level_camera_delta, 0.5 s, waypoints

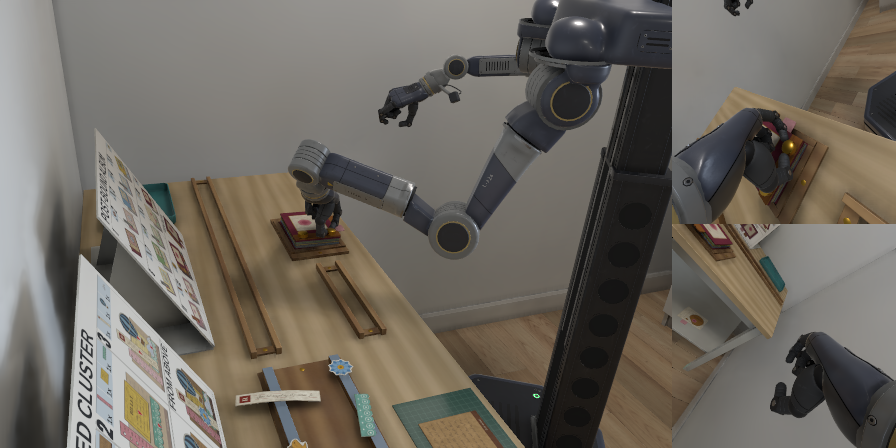R 182 499 1657, -28 93 24, -93 -20 -32, 20, tips 16 23 106, 17 72 107, 6 44 74, -10 40 66, -21 39 59. L 4 607 1181, -1 100 0, -21 0 -98, 7, tips 14 -32 107, 25 -63 110, 7 -44 69, -10 -41 62, -22 -41 56. Base. Camera 639, 2 44 90, 100 -4 0

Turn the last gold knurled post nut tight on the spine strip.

R501499499500500500499t500500500i500500500m500500500r500500500l500499500 L505501498500501499503t498503499i502498498m500500500r500500500l500500500 B500500500
